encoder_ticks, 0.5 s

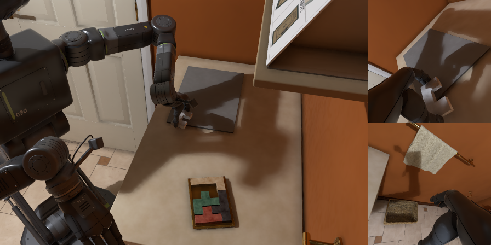R joints 90 29 -64 85 -124 91 -132, 598 -138 258, 0 0 -100, 100 0 0, 96, tips 15 -12 123, 21 106 124, 4 106 125, -13 107 122, -28 104 102. L joints 85 72 -96 121 66 -115 155, 329 421 62, -1 2 -100, 30 -95 -2, 77, tips 15 -2 125, 23 -94 126, 6 -94 126, -10 -42 56, -22 -42 51. Torso joints 291. Base. Camera 984 -307 970, -48 54 -69, 75 66 0
3073,2379,1324,3017,639,3087,542,96,15,-12,123,21,106,124,4,106,125,-13,107,122,-28,104,102,3015,2864,953,3426,2801,737,3817,77,15,-2,125,23,-94,126,6,-94,126,-10,-42,56,-22,-42,51,291,0,0,2048

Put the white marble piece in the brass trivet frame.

3072,2379,1324,3019,639,3087,543,96,15,-12,123,21,106,124,4,106,125,-13,107,122,-28,104,102,3061,2637,920,3278,2694,841,3561,62,16,-33,123,22,-80,127,6,-79,125,-10,-43,56,-21,-42,51,292,0,0,2048
